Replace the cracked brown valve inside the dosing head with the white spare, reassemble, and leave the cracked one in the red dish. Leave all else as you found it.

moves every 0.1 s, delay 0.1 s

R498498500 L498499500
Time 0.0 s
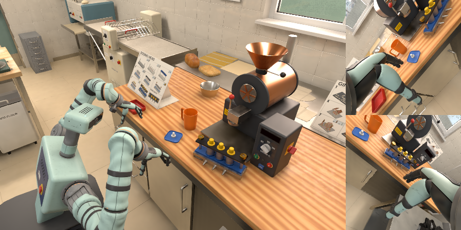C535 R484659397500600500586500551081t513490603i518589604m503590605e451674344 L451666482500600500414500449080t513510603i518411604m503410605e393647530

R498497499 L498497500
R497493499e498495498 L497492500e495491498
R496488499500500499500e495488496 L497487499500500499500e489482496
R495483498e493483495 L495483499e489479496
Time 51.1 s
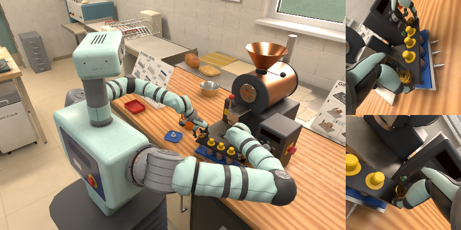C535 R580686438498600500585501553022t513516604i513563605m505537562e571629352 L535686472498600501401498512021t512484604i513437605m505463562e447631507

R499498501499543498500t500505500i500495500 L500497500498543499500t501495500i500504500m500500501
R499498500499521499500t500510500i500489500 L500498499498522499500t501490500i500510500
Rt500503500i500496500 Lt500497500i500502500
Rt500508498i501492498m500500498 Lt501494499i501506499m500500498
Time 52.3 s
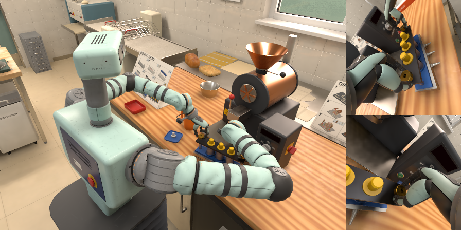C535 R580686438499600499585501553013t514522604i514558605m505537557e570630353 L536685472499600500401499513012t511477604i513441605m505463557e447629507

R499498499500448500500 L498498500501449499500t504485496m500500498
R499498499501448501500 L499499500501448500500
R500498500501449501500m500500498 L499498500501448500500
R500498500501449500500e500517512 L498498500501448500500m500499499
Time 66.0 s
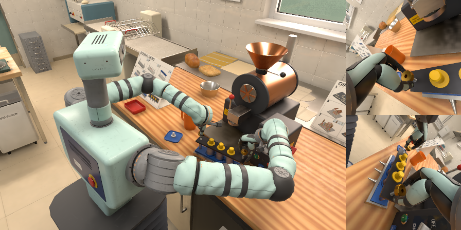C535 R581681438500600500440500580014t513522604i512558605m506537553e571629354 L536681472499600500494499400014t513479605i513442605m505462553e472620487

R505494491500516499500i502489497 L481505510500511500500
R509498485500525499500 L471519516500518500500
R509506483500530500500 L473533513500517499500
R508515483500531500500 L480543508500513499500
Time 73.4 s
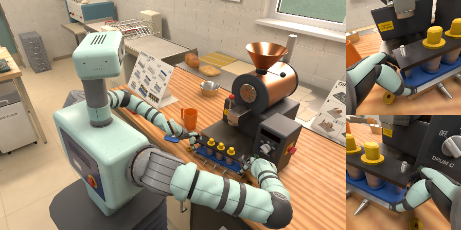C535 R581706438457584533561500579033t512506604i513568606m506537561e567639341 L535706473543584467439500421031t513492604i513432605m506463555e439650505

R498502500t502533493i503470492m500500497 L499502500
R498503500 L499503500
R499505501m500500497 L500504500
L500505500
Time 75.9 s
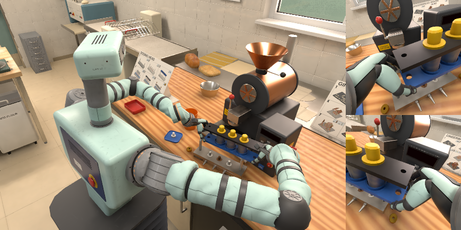C535 R589676423457584533561500579033t511508605i512568606m506538553e565619327 L543676458543584467439500420032t512492604i513432605m506462553e452632504

R513504472 L512504472
R512506473 L512507473
R512509473 L512510474e520508479
R511512475 L511512475e518508479
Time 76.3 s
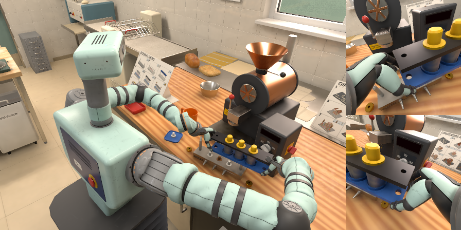C535 R595679411457584533561500579033t511508605i511568606m506538553e562620320 L549680446543584467439500420032t512492604i513432605m506462553e462636495

R511515476 L510515476500501500500e516511479
R510517476 L510517477e515513478
R510517477e496520495 L510517477e514512476
R510517477e495525494 L510517477e513511475
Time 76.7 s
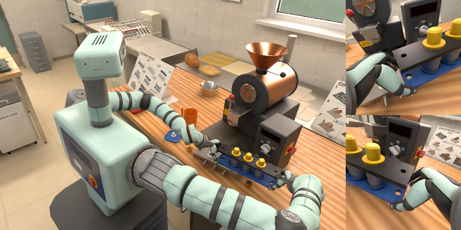C535 R601687400457584533561500579033t511508605i511568606m506538553e560623317 L555688435542584467439500421032t512491604i513432605m506462553e469641485

R510519476e494527496 L509518477e512511474
R510519476e494528498 L509518477e511512473
R510518477e494528499 L510517477e511510472
R510518477e494529502 L510518478e510509471
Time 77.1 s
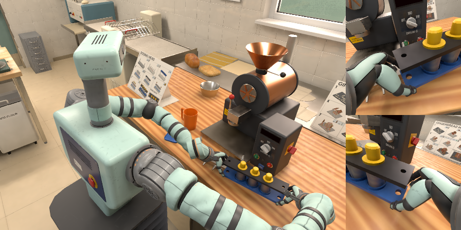C535 R606697389457584533561500579033t512508605i511568606m506538553e557634315 L560697425543584467439500421032t512492604i513432605m506462553e474646474

R510518478500501500500e494528504 L509518479e509509469
R508519480e496525508 L508519481e506509470
R506520484e497525511 L506520485e504509472
R502518491 L502518491e502508480
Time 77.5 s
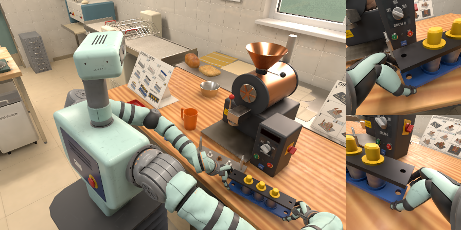C535 R611706380457583534562500579033t512508605i511568606m506538553e554646316 L565707415543584467439500421032t512492604i513432605m506462553e477650461

R499515498 L499515497e500507488
R498510501 L498509500e500505492
R498504501 L497505501e500503494
R498501500 L497502500e499503495
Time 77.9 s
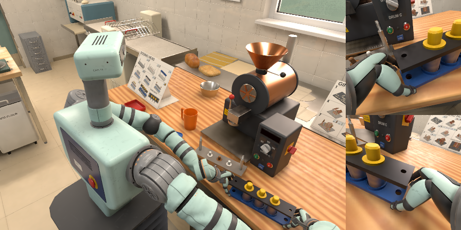C535 R612714378457584534562500579033t511508605i511568605m506538553e553653319 L566714414543584467439500421032t512491604i513432605m506462553e477654455

L498500500e498504496
R498499499
hold
hold
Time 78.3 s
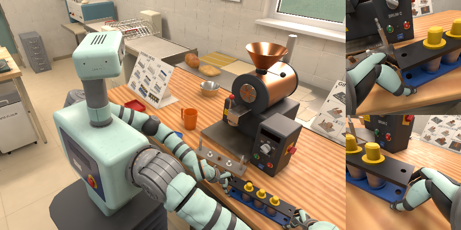C535 R611714378457584534562500579033t512508605i512568606m506538553e553653320 L566714414543584467439500421032t513491604i513432605m506462553e477655454

R499497500 L499497500
hold
hold
hold
L498497500t504468492
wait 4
R498498500t501517498i502484498 L498498500t502483498i501516498
Rt501500500i500499500 Lt499500500i500501500
Rt500499500i500501500 Lt500501500i500499500
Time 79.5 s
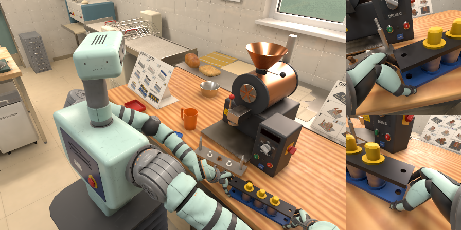C535 R612714378457584534562500579033t512507605i512568606m506538553e553653320 L566714414543584467439500421032t513492604i513431605m506462553e477655454

Rt500498500i500501500 Lt500502500i500499500
Rt500498500i500501500 Lt500502500i500499500
Rt500498500i500502500 Lt500502500i500498500
R499497499i500504500m500499504 L497498501t500503500i500496500m500501504
R500497498t501500500i501503500m500498506 L495496503t500501500m500500505
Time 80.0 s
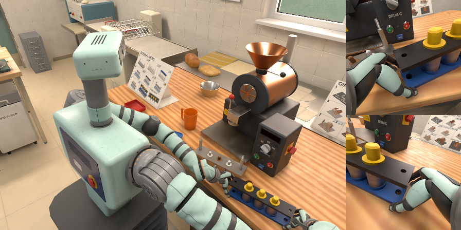C535 R612714378457584534562500579038t512504605i512571606m506538553e553653320 L566714414543584467439500421037t512495604i513428605m506462553e477655454

R503495497t501501500i501501500m500498506 L492492505t501499500i500499500m500500505
R506492494t501502500m500500505 L488487508i500502500m500500505
R508489492m500501504 L487482516502502502500t501494500i500505500m500501505
R509487492e504499508 L488477527507506506500t500489500i500510500e499481530
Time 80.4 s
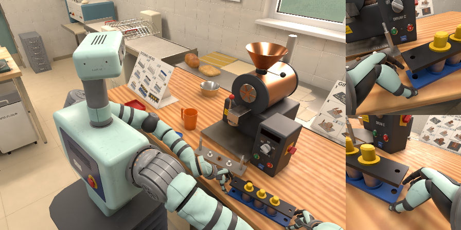C535 R614712376457584534562500579037t513505605i512573606m506536560e554653321 L562710417542584467438500421037t513495604i513427605m506463559e475655460

R507489493e504501508 L491474538512510511500t500488500i500511500e502470531
R504492496e503500506 L493473545515512514500t500489500i500511500e503464529
R502495498 L495473548516512516500t500498500i500504500
L497474549516512516500t500488498i501513497m500500498
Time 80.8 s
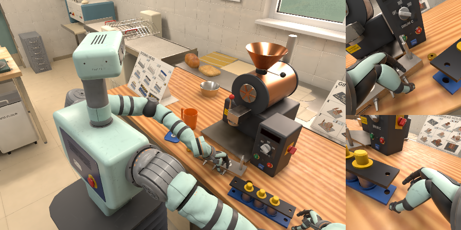C535 R618708374457584534562500579037t513505605i512573606m506537562e556652323 L559700435524595479427503432018t513483604i513439606m506464562e475643474

L499476545515512515500t500499500i500502500m500500501
L499479538513510512500t500495499i500507499m499500500
L499485526509507508500t500502501i500496501m500500501
L499492511504503504500
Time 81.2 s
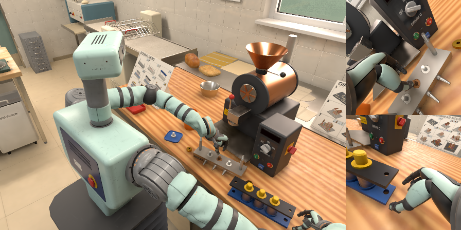C535 R618708374457584534562500579037t513505605i512573606m506537562e556652323 L558691454502600498416501445011t513478604i513445605m505464562e475631481

Li500496501
Lt500501500
L498499500
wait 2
L497499500
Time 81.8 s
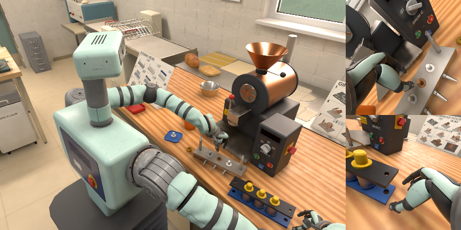C535 R618708373457584534562500579037t513505605i512573606m506537562e556652323 L558690455500600500416500446015t513480604i513441606m506464562e475629481

hold
hold
hold
L499503500t500497500i500504499
